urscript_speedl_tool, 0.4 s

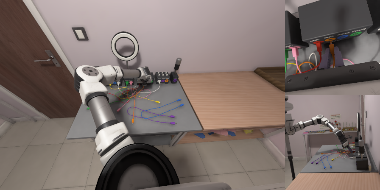R 11 561 649, -4 85 53, 100 0 7, 12. Base. Camera 1412, 0 74 67, 100 0 0

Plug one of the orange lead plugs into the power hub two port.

speedl(in_tool([0.024, -0.002, 0.017, 0.00, 0.00, 0.00]), a=5)
rq_move(255)
set_base([0.000, 0.000, 0.000])
